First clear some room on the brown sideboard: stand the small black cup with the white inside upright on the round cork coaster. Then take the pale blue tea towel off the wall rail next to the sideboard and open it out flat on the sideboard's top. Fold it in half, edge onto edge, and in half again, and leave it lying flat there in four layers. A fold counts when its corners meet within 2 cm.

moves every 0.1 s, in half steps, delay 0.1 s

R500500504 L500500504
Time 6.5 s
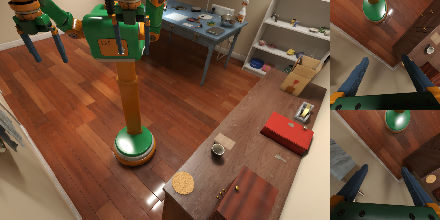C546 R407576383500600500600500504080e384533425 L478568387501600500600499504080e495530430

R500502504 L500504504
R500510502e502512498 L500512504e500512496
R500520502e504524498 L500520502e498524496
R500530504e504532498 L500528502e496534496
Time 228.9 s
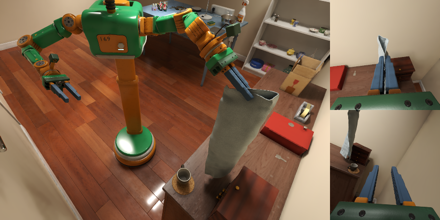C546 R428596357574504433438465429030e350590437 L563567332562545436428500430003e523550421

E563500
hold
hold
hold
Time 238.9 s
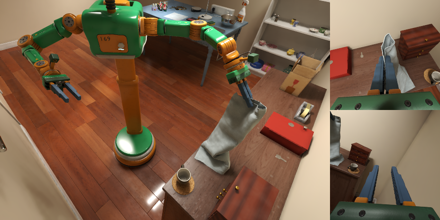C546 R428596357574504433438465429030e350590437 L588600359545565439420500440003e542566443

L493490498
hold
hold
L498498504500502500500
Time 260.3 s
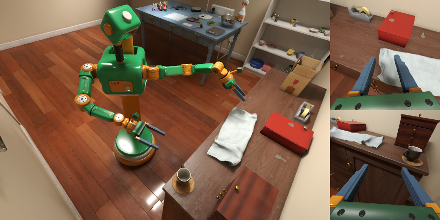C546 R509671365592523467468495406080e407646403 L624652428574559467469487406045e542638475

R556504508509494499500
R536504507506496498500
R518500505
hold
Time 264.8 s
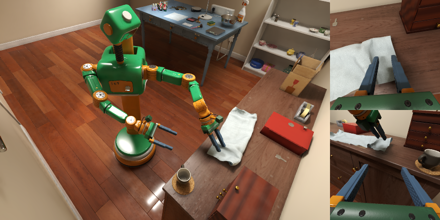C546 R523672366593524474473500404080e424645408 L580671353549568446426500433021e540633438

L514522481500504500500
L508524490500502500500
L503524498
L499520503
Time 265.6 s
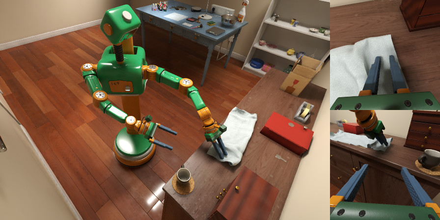C546 R523672366594524474473500404080e424645408 L583679349547569446425500434020e536636430

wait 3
L498502504
L498508504
L495510503
L495510503
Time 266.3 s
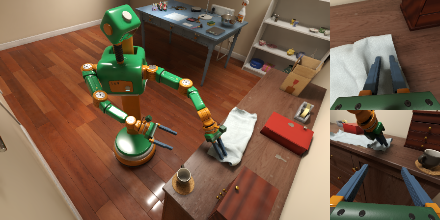C546 R523672366594524474473500404080e424645408 L583681349547569445425500434020e536636430

L498510504
L497498502
L498498504
hold
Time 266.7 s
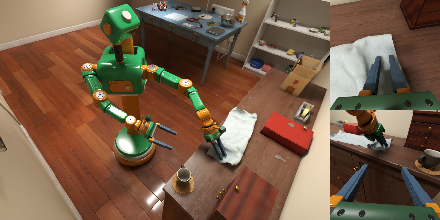C546 R523672366594524474473500404080e424645408 L583681349548569445425500434020e535637429

hold
hold
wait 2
L490500499
L480500492500502500500
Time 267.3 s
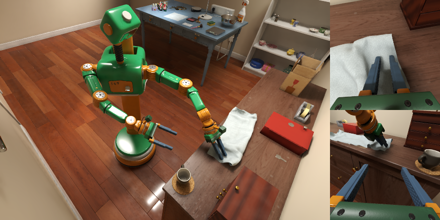C546 R523672366594524474473500404080e424645408 L583681349547569445425500434020e536637430

L469500482500504500500
L461502473501504502500
L456502469501506502500
L453502469500506500500
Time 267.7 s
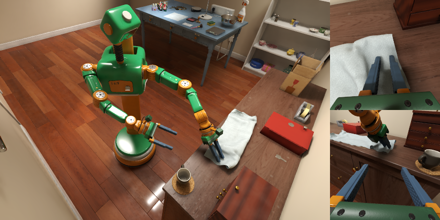C546 R523672366594524474473500404080e424645408 L578681345546569445424500436020e534637427

L453502469500506500500
L453502469501506502500
L461502473501506502500
L469502482500504500500
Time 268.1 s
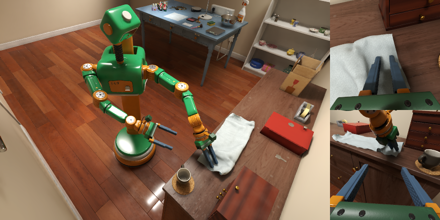C546 R523672366594524474473500404080e424645408 L568681337544570443421500439020e529637421

L482502491
hold
hold
L497502502
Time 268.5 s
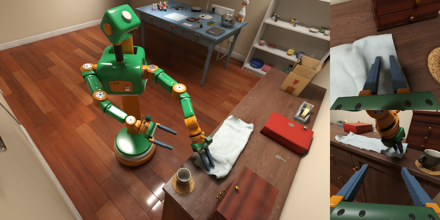C546 R523672366594524474473500404080e424645408 L564681334543570443420501440020e526637419

hold
R488500501 L496496505
R478498500 L496488508
R460496500500498500500 L493476512498500501500
R437494499500496500500 L492464517495498503503
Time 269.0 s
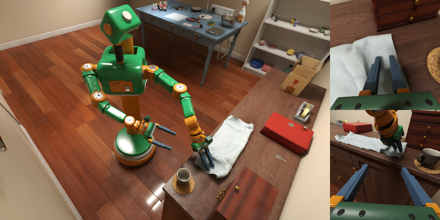C546 R521672366593524474473500404080e422645407 L564680335543570443420500440020e527636420

R424492498499494498500 L490464521490494507503
R420494498 L489472524484486508504
R418496496500496500500 L491480525481480510500
R419496494501494502500 L491486525479478512503
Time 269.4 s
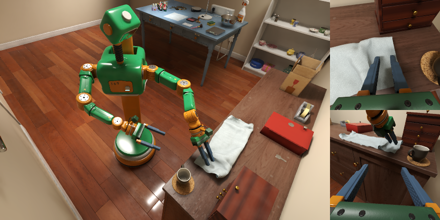C546 R505671364594524476476500403080e405644402 L563673338544567440424492436024e533634426

R419496494 L489488527477478513500
R420496495500496500500 L489486527474476512500
R423496496500494500500 L489486527474476512500
R426498494 L489488524477476513505
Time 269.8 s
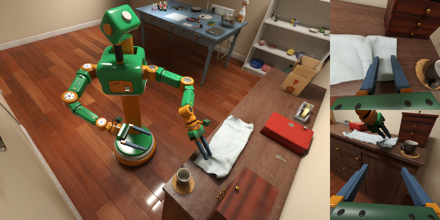C546 R488670363595524479479500402080e389642402 L561670344549559436437473427027e538635433

R440498497500496500500 L491488525477476513500
R460498498 L491486525476476514500
R479500502 L492486527476476514500
R492500503 L492488527477476513504
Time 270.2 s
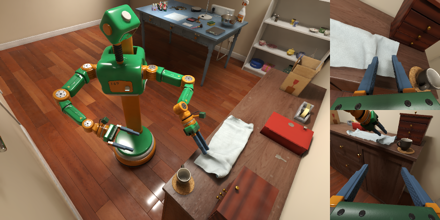C546 R475669361595524482481500402080e380641404 L559667349555552435455453424032e540636438

L492490524477478513500
L492494520474478512500
L494500516473480513500
L496506515473482513500
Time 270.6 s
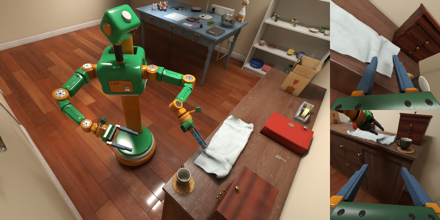C546 R474669361595524482481500402080e380641405 L557665354562545436473435429036e541637440

L496508512473484513500
L496510512470484513500
L496508512470484513500
L496508512471484514500
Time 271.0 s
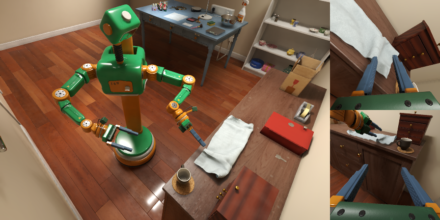C546 R474669361595524482481500402080e380640405 L557667357566537434489419443036e541639441

L496508512471482514500
L496510512472482512500
L496510512472484512500
L496508512470484513500
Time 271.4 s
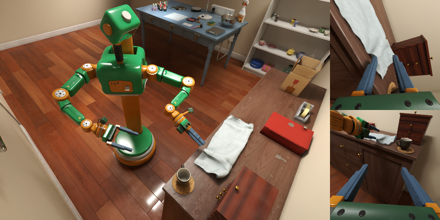C546 R474669361595524482481500402080e380640405 L556669359571529436504407462036e541642440

L496510512474486512500
L499512510479488509500e493506486
L501514504484490506500
L503516501491496501500
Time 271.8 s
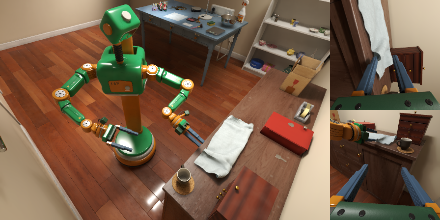C546 R474669361595524482481500402080e380640405 L556672361575523438515403483036e540644439

L502516499497500499500
L502510499
hold
hold
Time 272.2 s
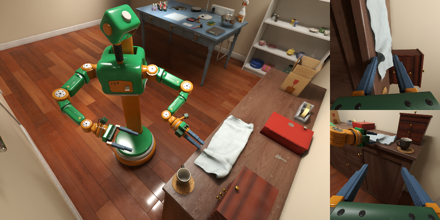C546 R474669361595524482481500402080e380640405 L557675361576520439516402487036e539646437

L502498499500498500500
L504496495
L507494493
L511492491
